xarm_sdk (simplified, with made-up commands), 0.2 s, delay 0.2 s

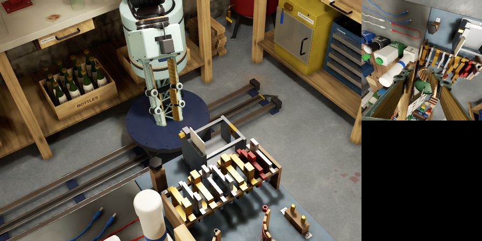R 833 -368 386, 51 -20 -84, -7 96 -27, 44. Base. Camera 1597 -715 1227, -62 31 -72, 52 85 -8
arm.set_servo_cartesian([832.6, -368.1, 386.3, -162.2, 28.5, -167.3])
arm.set_gripper_position(210)
base.move(0.0, 0.0, 0.0)

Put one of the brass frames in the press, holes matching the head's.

arm.set_servo_cartesian([907.0, -291.9, 339.7, -164.9, 11.0, -132.8])
base.move(0.0, -0.2, 0.0)
